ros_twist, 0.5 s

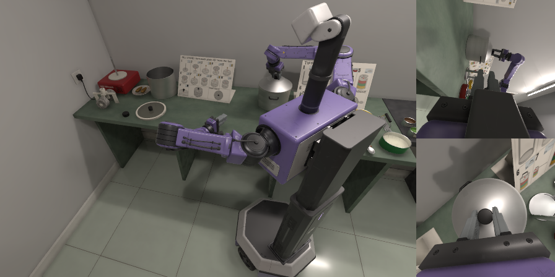R 542 -398 210, 11 -47 -88, -98 -21 -1, 31. L 466 76 142, 26 -96 0, 0 0 100, 13. Base. Camera -289 617 871, 63 -35 -69, -54 -84 -6

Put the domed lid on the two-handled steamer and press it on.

right_twist: {linear: {x: -0.002, y: 0.006, z: 0.032}, angular: {x: 0.00, y: 0.00, z: 0.00}}
right_gripper: {position: 0.000}
left_twist: {linear: {x: 0.000, y: 0.000, z: 0.000}, angular: {x: 0.00, y: 0.00, z: 0.00}}
left_gripper: {position: 0.013}
cmd_vel: {linear: {x: 0.000, y: 0.000}, angular: {z: 0.000}}
